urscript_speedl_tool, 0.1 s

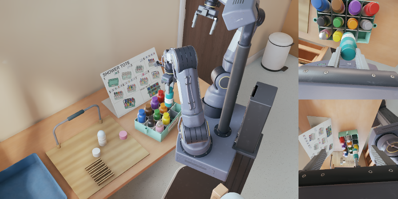R 302 942 1546, -24 92 -30, 77 0 -64, 110. L 107 1131 1237, 0 100 0, 57 0 82, 33. Base. Camera 1412, 0 70 72, 100 0 0

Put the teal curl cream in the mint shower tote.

speedl(in_tool([0.000, 0.000, 0.000, 0.00, 0.00, 0.00]), a=5) # right
rq_move(0) # right
speedl(in_tool([-0.042, 0.045, 0.000, 0.00, 0.00, 0.00]), a=5) # left
rq_move(205) # left
set_base([0.000, 0.000, 0.00])
